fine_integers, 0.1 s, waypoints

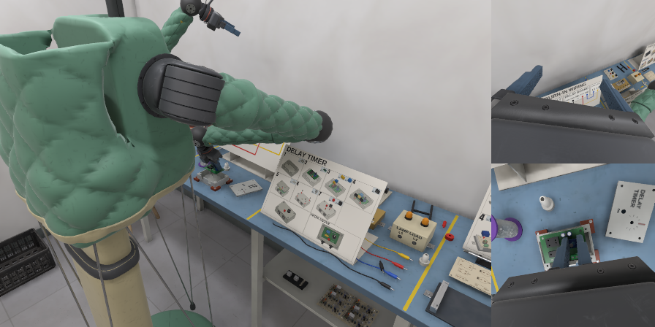R 516 172 84, 44 -1 -90, -1 -100 0, 15. L 728 245 656, 74 -45 -51, -56 -82 -9, 110. Base. Camera -373 -815 840, 65 59 -49, 67 -74 -1
51566,17206,8418,30535,-147,7132,1482,72798,24466,65593,24156,-8195,14263,11000,0,0,0

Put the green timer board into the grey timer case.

51520,17358,7904,30563,96,7158,0,72778,24504,65612,24156,-8208,14277,11000,16,16,1
